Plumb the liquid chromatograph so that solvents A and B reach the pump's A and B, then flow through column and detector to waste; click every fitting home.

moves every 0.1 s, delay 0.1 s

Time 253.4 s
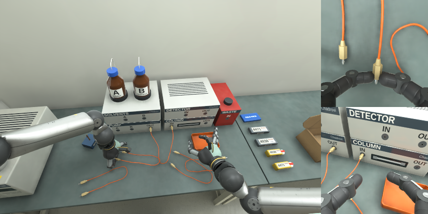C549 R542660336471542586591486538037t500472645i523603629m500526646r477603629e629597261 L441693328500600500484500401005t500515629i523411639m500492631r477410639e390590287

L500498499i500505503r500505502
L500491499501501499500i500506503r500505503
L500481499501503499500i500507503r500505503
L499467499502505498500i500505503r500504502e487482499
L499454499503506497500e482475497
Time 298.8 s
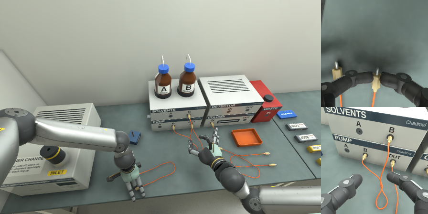C549 R542660335470542586591486538037t500472645i523603629m500526647r477603629e630596263 L465697306500600500458500591007t500516628i523409639m500492630r477406636e406582301

L499485499e499489503
L500490499r500504503
hold
Lr500501500
Lr500499499
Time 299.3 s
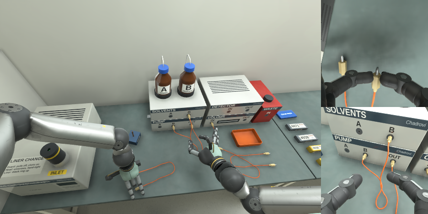C549 R542660335470542586591486538037t500472645i523603629m500526647r477603629e629596263 L465693306500600500458500591007t500516628i523413641m500492630r477413641e405578301

hold
hold
hold
hold
hold
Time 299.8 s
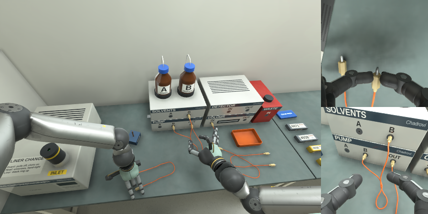C549 R542660335470542586591486538037t500472645i523603629m500526647r477603629e630596263 L465693306500600500458500591007t500516628i523413641m500492630r477416643e405578301

hold
hold
L501491502501502499500
R498499499 L504482505502505497500
R493497496500499500500 L508472509505511495500
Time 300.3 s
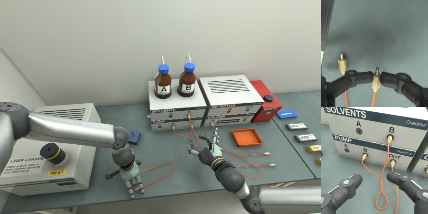C549 R542660335470542586591486538037t500472645i523603629m500526647r477603629e630596263 L466690307501600501460500592007t500516628i523413641m500492630r477416643e405577301

R486496493500498501500 L511465513508516492500
R474493488499496502500 L513467516512521489500
R463490484498494503500 L514475517515525487500
R457489482498493503500e488513508 L515480518518528486500e471492483
R456488481498493503500e485515509 L516483519521529486500e471496480
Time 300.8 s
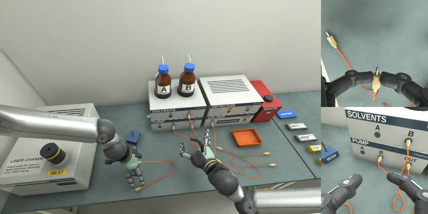C549 R529657330463543582589490545037t500472645i523603629m500526647r477603629e627600264 L474675316523596517495484599007t500516628i523413641m500492630r477416643e394568298

R455488481498493504500e484517508 L517484520525528488500
R456489481498493504500e482518507 L517484520527527489500
R459491484498493504500e481517508 L517484519529525490500
R462494489498494504500e481516509 L518485519530524491500e485520480
R470500500e482512511 L517486519531521493500e490526481
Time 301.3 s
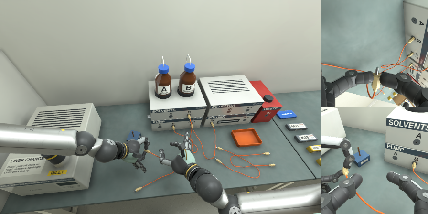C549 R505652321450543575583498556037t500472645i523603629m500526647r477603629e618609268 L484665328554574539533438571007t500516628i523413641m500492630r477416643e382569288

R480504509500498501500e485507512 L515487518530517494500
R487505510 L512490514524513496500
R494504507 L508494508515508497500
R498501504 L505496503508504498500
R499500500
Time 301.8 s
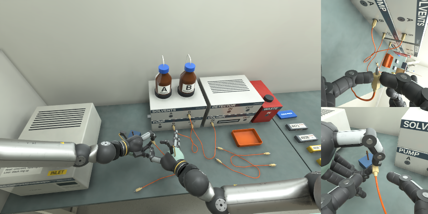C549 R497654325447542574581500558037t500472645i523603629m500526647r477603629e611614272 L490659336570551550541414530007t500516628i523413641m500492630r477416643e380578283

hold
hold
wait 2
R501499499 L501499499
L502500499
R501499498
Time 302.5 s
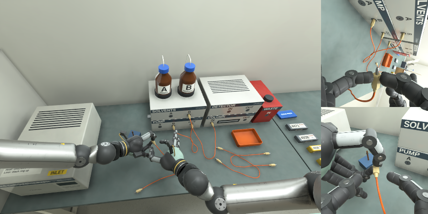C549 R497654325447542574581500558037t500472645i523603629m500526647r477603629e611614272 L491659336570550550541414529007t500516628i523413641m500492630r477416643e380579283

hold
hold
hold
R500503504495500507500t500503500m500497500
R499507509490501513500t500505500m500495500
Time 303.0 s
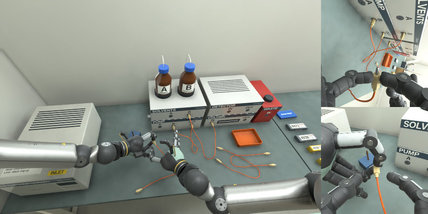C549 R497654325446542573581502559036t500472645i523603629m500526647r477603629e611613272 L491660336570550550541414529007t500516628i523413641m500492630r477416643e381579283

R497509511490501512500m500495500 L500499499
R495507511493500508500t500505500m500495500
R495505508496500504500t500505500m500495500
R496503504t500505500m500495500
R497501502t500505500m500495500
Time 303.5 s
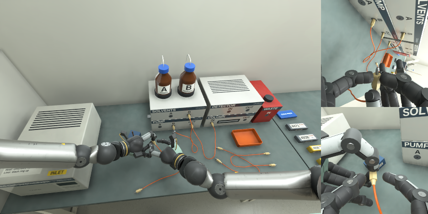C549 R494658331441543568580522556021t500479645i523603629m500518647r477603629e612610275 L491660336570550550541414529007t500516628i523413641m500492630r477416643e381579283

Rt500505500m500495500
Rt500505500m500495500
Rt500505500m500495500
Rt500505500m500495500
Rt500499500m500495500
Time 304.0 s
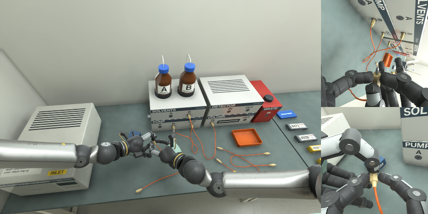C549 R494658331441543568580522556010t500485645i523603629m500512647r477603629e612610276 L491660336570550550541414529007t500516628i523413641m500492630r477416643e380579283

Rt500501499m500498499
Rt500515493i500498502m500477488r500497503
Rt500530483i500495504m500460471r500495505
Rt500538474i500492506m500452457r500494505
Rt500536475i500493505r500494505
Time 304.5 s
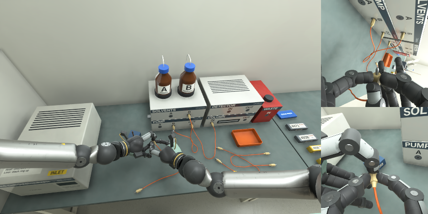C549 R494658331441543568580522556004t500487644i523599632m500509646r477600631e612610276 L491660336570550550541414529007t500516628i523413641m500492630r477416643e381579283

Ri500494505r500494505
Rt500535476i500493504m500452457r500494505
Rt500534477i500493504r500493505 Lt500497499i500499499m500506496r500496498
R500499499i500493504 L499499500t500499500m500502499r500499499
R500499500i500493504 L499499501t500501500i500499500m500499500r500501500
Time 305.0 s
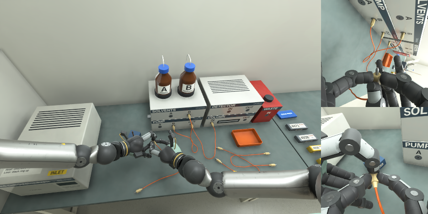C549 R494658331441543568580522556004t500488643i523588639m500509646r477591639e612610276 L491660336570550550541414529007t500516629i523414642m500492630r477415642e381579283

Ri500493504r500497502 Li500498499r500501501
Ri500493504r500497502 Lm500499500r500503502
Ri500494503 Lt500501500m500499500
L499499498t500503500i500497498m500496500r500497498
L496497496t500508500i500493495m500489500r500490494
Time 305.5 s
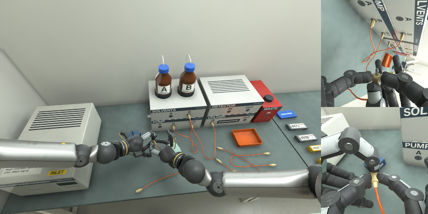C549 R494658331441543568580522556004t500488643i523579645m500509646r477586642e612610276 L490659336570550550541414529012t500518629i523412641m500489631r477417644e380579283

R500500499 L493494494t500511500i500490493m500488500
R501505503500503498500 L485491490t500511500i500493495m500487500r500490493
R503511510500507496500e488508503 L477489487499500502500t500509501m500490500r500491493e479490479
R505521518500513494500e476517503 L467490486497500504500t500505501i500495496r500492494e475487473
R507530526501519492500e463526501 L459493486496500506500t500501500i500495496r500493494
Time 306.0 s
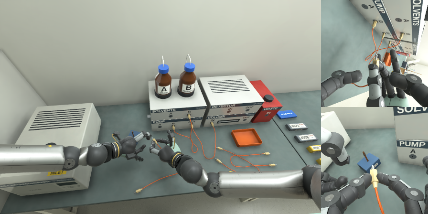C549 R496664336450546574586518547004t500488643i523578645m500509646r477586642e607614276 L480655331569553549543415531040t500531629i523403634m500473631r477403634e371574274

R508536531503522491500e452532499 L453497488494500508500r500495495
R508537532504523491500e445531498 L452499489493500510500i500496496
R508536531505521492500e444526498 L453499490493501510500r500498498
R507532530506518494500e448519499 L457499491493501509500e486487473
R505526528504512496500 L467500493495500507500e490494478
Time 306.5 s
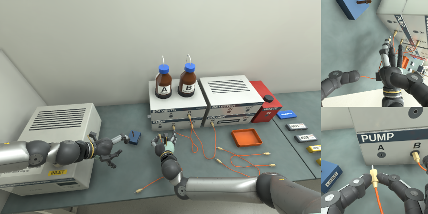C549 R500682352485545588599503515004t500488643i523578645m500509646r477586642e586627276 L457655326560568543555426539040t500530629i523401632m500472631r477398629e363564262

R502518523502506498500 L479500495497500505500i500498498e495496488
R501511517 L491499498498500503500
R501507510500501500500
R501503505 Li500497498
Li500495496
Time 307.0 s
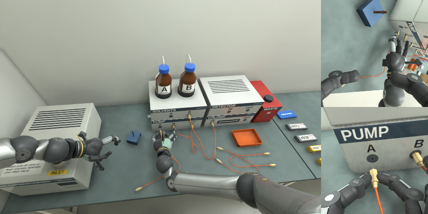C549 R501690362494542590600500506004t500488643i523578645m500509646r477586642e572630277 L449655324555573540559432543040t500530629i523402633m500472631r477398629e360562255

R500498499 Li500496496
Li500497497
Li500498498
L501499499i500497498
R501499501500501500500
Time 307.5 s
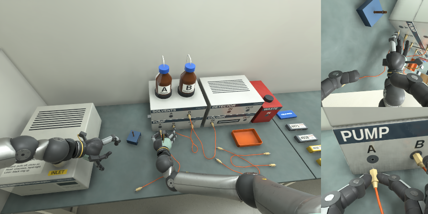C549 R501690362494542590600500506004t500488643i523578645m500509646r477586642e573630277 L449655324556573540559432543040t500530629i523400632m500472631r477398629e360562255

R500499503500502500500 Li500497497
R499499505501503500500
R499499506501503500500 Li500499499
R500499506500503500500
R500499506
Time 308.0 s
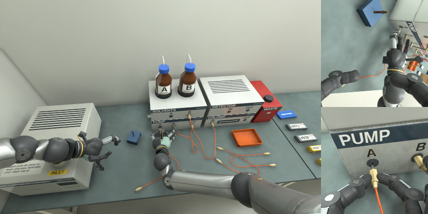C549 R501690365498542591600500502004t500488643i523578645m500509646r477586642e569630277 L449655324556573540559432543040t500530629i523397629m500472631r477398629e360562255

R500499506
R500498506
R499497507
R499497510
R499497510
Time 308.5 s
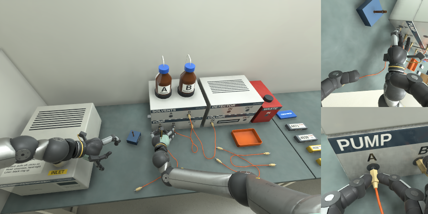C549 R500690368499543590600499501003t500489643i523578645m500510646r477586642e566630279 L449655324555573540559432543040t500530629i523397629m500472631r477398629e360562255

hold
Rt500533479m500451456
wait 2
R501498504
R501498501
R501499501
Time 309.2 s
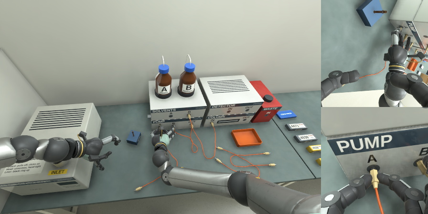C549 R500690368499543590600500501003t500489643i523578645m500510646r477586642e567630279 L449655325556573540559432543040t500530629i523397629m500472631r477398629e360562256

hold
hold
Rt500526485m500459470
R500498501t500509496m500484493e501498504
Rt500499500m500499500
Rm500499500
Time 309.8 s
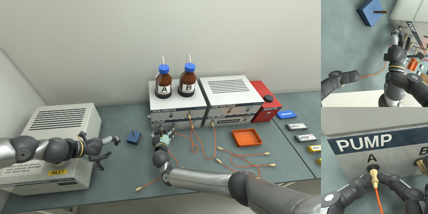C549 R500690368499542591600500501004t500488643i523578645m500510646r477586642e567630278 L449655324556573540559432543040t500530629i523397629m500472631r477398629e360562255

Rt500499500m500499500
R501499499m500500499
R503499490t500497500m500501499
R504500482m500501499
R504500486m500501499
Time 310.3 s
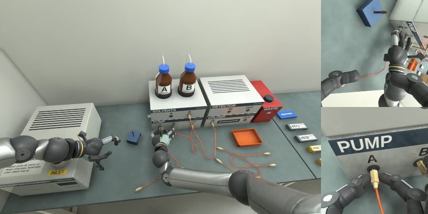C549 R500689366499542591600500501010t500486644i523578645m500513646r477586642e568630278 L449655324556573540559432543040t500530629i523397629m500472631r477398629e360562254

R502499495i500507497m500503500r500505497
Rt500499501i500514492r500509494
Rt500498501i500517490m500503501
Ri500519487m500500501r500513490
R500499499t500503501m500497501
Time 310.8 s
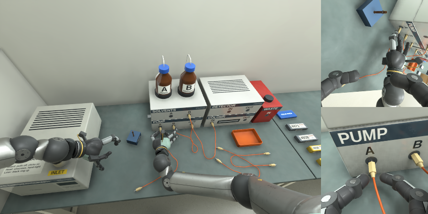C549 R501690363499542591600500501016t500483644i523592637m500516646r477594637e569631276 L449655324556573540559432543040t500530629i523397629m500472631r477398629e360562255

Rm500496500
R501499500m500495500
R501499500t500505500m500494500
Rt500505500m500495500
Rt500505500m500495500
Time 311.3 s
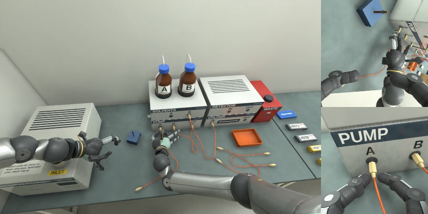C549 R501689363499542591600500501006t500487645i523602630m500510647r477601631e569631277 L449655324556573540559432543040t500530629i523397629m500472631r477398629e360562255

Rt500505500m500495500
Rt500508496i500499501m500487494r500501499
Rt500517491i500496504m500474485r500498502
Rt500524487i500494505m500464477r500495504
Ri500493505r500493506
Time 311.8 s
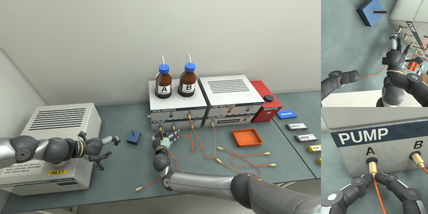C549 R501689363499542591600500501000t500490645i523599632m500507647r477599633e569631276 L449655324556573540559432543040t500530629i523397629m500472631r477398629e360562255

Ri500494505m500466478r500493506
Ri500493505r500493505
Ri500493504
Ri500493504
Ri500493504
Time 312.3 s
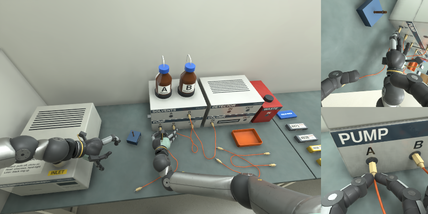C549 R501689363499542591600500501000t500490645i523588640m500507647r477587641e569631277 L449655324556573540559432543040t500530629i523397629m500472631r477398629e360562255

Ri500493504
hold
Ri500494503r500503498
R501499502
R501498505
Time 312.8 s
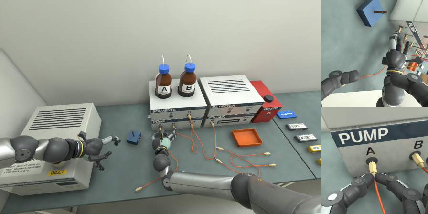C549 R501690363499542591600500501000t500490645i523581644m500507647r477586642e569631277 L449655324556573540559432543040t500530629i523397629m500472631r477398629e360562255

R501497507i500497501
R500496510
R500496512
R501495515
R501495517e498495509
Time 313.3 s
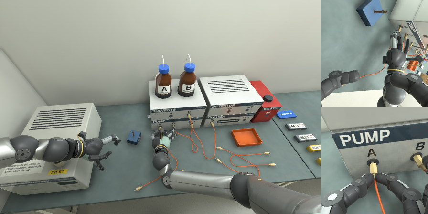C549 R500689365499543590600499502000t500491644i523577645m500508647r477586642e568631278 L449655325555573540559432543040t500530629i523397629m500472631r477398629e360562256

R501496518e498495510
R501495521e497495508
R501495519
R501494519502500501500
R502494518
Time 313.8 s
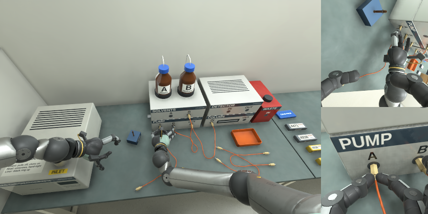C549 R500689368499544590600499502000t500492644i523577645m500509646r477587642e568630280 L449655325555573540559432543040t500530629i523397629m500472631r477398629e360562257

R502496512
R503498505
R503499501
R503500498
R502499498
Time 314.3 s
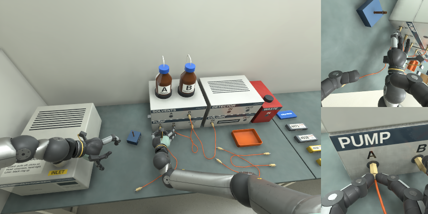C549 R501689365498542591600500502000t500491644i523577645m500508646r477587642e568630278 L449655325556573540559432543040t500530629i523397629m500472631r477398629e360562255

hold
hold
hold
hold
hold
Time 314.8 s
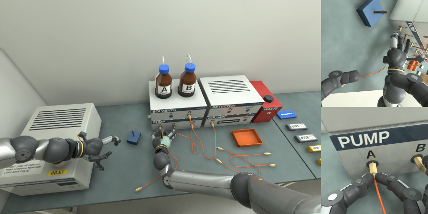C549 R501689365498542591600500502000t500491645i523577645m500508647r477587642e569630277 L449655324556573540559432543040t500530629i523397629m500472631r477398629e360562255

hold
R502498499
hold
hold
hold
R502499498t500519489i500503499m500470481r500504497 L504502495496497501500
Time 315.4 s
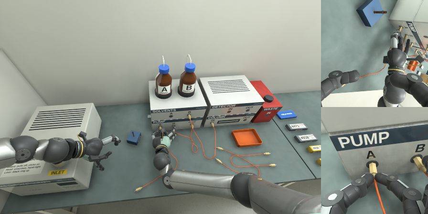C549 R501689365498542591600500502000t500490645i523577645m500508647r477587642e569630277 L449655324556573540559432543040t500530629i523397629m500472631r477398629e360562255

Rt500505496i500512494m500488492 L507506491492492501500
R502499498t500488500i500516491m500510499r500510493 L512510486486486502500
R502499497t500483500i500518489m500518500r500516487 L515515481480481503500
R502496493t500482500i500515489m500522501r500515488 L518517478478477504500
R501492489t500488500i500511492m500514501e504499501 L519519477478473505500
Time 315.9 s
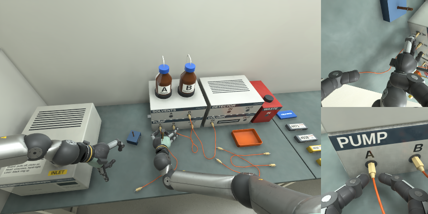C549 R501689364499542591600500502020t500480645i523595636m500517646r477595635e569630277 L454661317545584532547448571040t500530629i523397629m500472631r477398629e363563262

R502487483t500495500m500505500e507499501 L519519477480472506500
R504481477r500503498e511499498 L519520476480471507500
R511477473500498499500r500504496e521498497 L519520476481470508500
R520476473500496498500r500503497e532494497 L519519477484470509500
R534476474500492497500r500502498e550486497 L519521477486470510500
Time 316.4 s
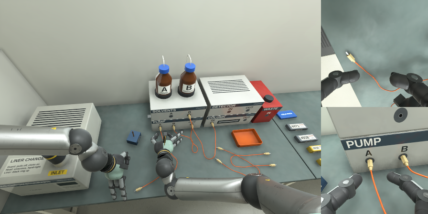C549 R506678352496543590600499505037t500472645i523602629m500526646r477602630e580629276 L464674303519597514499486599040t500530629i523397629m500472631r477398629e385570290

R544476477500489496500e566475496 L518522478487472510500
R551475477501486495500e574464494 L516526480490476509500
R553474477501485495500e575454491 L513527484493481507500
R551475478502486495500e568448487 L508522488496487505500
R546478480502487496500e556447484 L504514493498492503500
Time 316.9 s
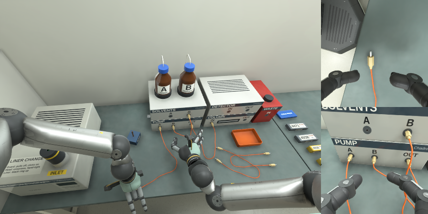C549 R528666341480543588596491526037t500472645i523602629m500526646r477603629e609614273 L470686294502600501462499593040t500530629i523397629m500472631r477398629e402580299

R535483484502490497500e541456486 L501508496
R521489490502494498500
R509495495501497499500 L499500499500500500500
hold
hold
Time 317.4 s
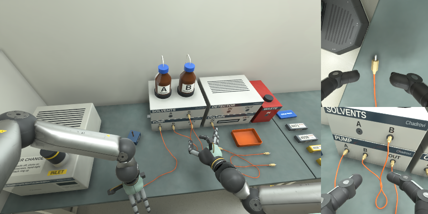C549 R542660335470542586591486538037t500472645i523602629m500526646r477603629e629595266 L471690293500600500458500591040t500530629i523397629m500472631r477398629e407584300

hold
hold
L499499499
R498499499 L498499499
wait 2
R499499499 L499499499
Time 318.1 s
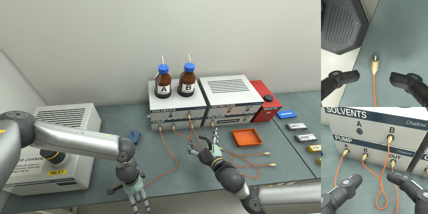C549 R542660335470542586591486538037t500472645i523602629m500526646r477603629e629595266 L471690293500600500458500591040t500530629i523397629m500472631r477398629e407584300

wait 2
L499508499t500496500m500504500
L499517499t500494500m500505500
L500519499m500505500
L500517500500500500500m500505500
L500514499m500505500
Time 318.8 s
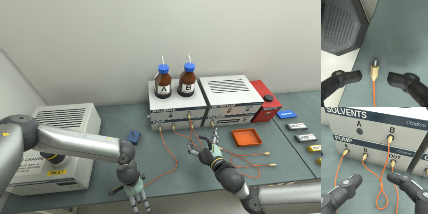C549 R542660335470542586591486538037t500472645i523602629m500526646r477603629e629595266 L471695293500600500458500591032t500526629i523397629m500476631r477398629e407587299

L500511499t500498500m500505500
L500506498t500497500m500505500
L499503498t500496500m500505500
Lt500496500m500505500
Lt500496500m500505500
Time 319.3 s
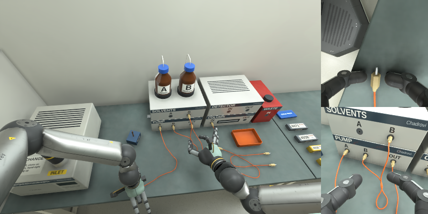C549 R542660335470542586591486538037t500472645i523602629m500526646r477603629e629595266 L471701293500600500458500591021t500522629i523397629m500484630r477398629e408590298

Lt500496500m500505500
Lt500496500m500505500
Lt500496500m500505500
Lt500496500m500505500
Lt500500499m500501500
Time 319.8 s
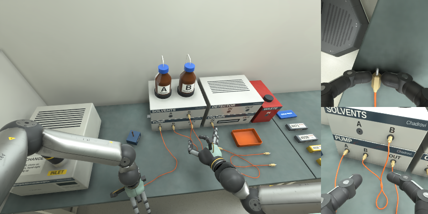C549 R542660335470542586591486538037t500472645i523602629m500526646r477603629e629595266 L471700293500600500458500591010t500517629i523397629m500490631r477398629e408590298

Lt500499499i500502502m500503498r500501502
Lt500498498i500506505m500505497r500504504
Lm500504497r500506505
L499497500t500496499i500506505m500505498r500506505e501496502
L499493500i500506505r500504503e501494503
L500490499i500506505r500505503e499493503
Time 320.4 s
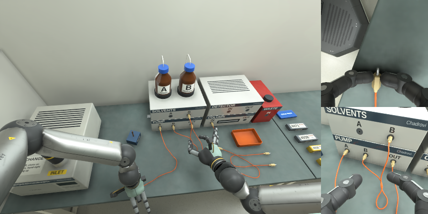C549 R542660335470542586591486538037t500472645i523602629m500526646r477603629e629595266 L471700293500600500458500591007t500517628i523403634m500492630r477403634e408590298

L500487498t500496499i500504503m500505498r500505504
L499484499t500496498i500502501m500507497r500507504
L499485500t500495498m500508496r500507504
L499491499t500494497i500500499m500509495
Li500499499r500507504
